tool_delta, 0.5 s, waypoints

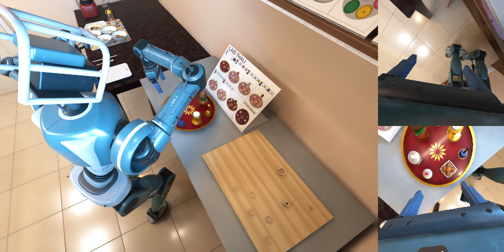R -154 644 712, 27 96 -1, -6 0 -100, 90. L -527 610 723, 0 100 0, 85 0 -52, 110. Base. Camera 848, -1 82 57, 100 1 0

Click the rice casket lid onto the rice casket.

R498502499500500500500 L500500500 B500500500
